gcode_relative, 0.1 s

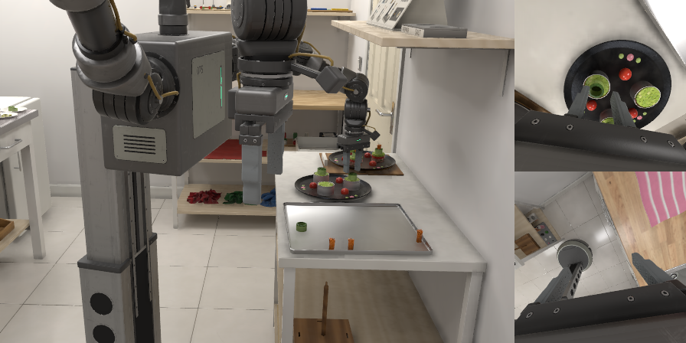R 387 -507 1302, 0 0 -100, 0 -100 0, 110. L 412 681 963, 0 0 -100, -70 -71 0, 39. Base. Camera 541 -1146 1521, -24 92 -30, 97 25 2

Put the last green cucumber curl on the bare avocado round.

T2 G91 G1 X-5.4 Y-21.9 Z-1.9
